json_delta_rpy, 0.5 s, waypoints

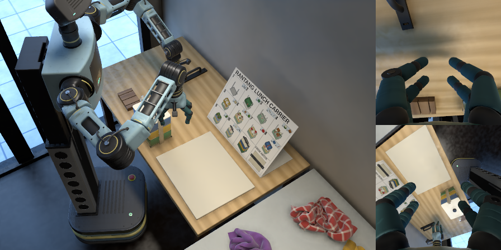R 410 -232 1220, 0 0 -100, -100 -1 0, 72, tips 19 -44 131, 19 44 131, -19 44 131, -19 -44 131. L 418 265 899, 0 0 -100, 38 -92 0, 32, tips 19 24 131, 19 -24 131, -19 -24 131, -19 24 131. Base. Camera 403 -1144 2312, 4 63 -78, 100 -6 0

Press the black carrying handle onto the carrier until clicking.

{"right": {"position": {"x": 0.1, "y": -0.5, "z": -0.1}, "grip": 0.65, "thumb": {"thumb_x": 0.0, "thumb_y": -0.2, "thumb_z": 0.0}, "index": {"index_x": 0.0, "index_y": 0.3, "index_z": 0.0}, "middle": {"middle_x": 0.0, "middle_y": -0.4, "middle_z": 0.0}, "ring": {"ring_x": 0.0, "ring_y": -0.3, "ring_z": 0.0}}, "left": {"position": {"x": 0.0, "y": -0.9, "z": 0.1}, "thumb": {"thumb_x": 0.0, "thumb_y": 0.5, "thumb_z": -0.2}, "index": {"index_x": 0.0, "index_y": -0.8, "index_z": 0.1}, "middle": {"middle_x": 0.0, "middle_y": 0.7, "middle_z": 0.4}, "ring": {"ring_x": 0.0, "ring_y": -0.1, "ring_z": 0.3}}, "base": {"forward": 0.2, "left": 24.4, "turn_left": -5.1}}
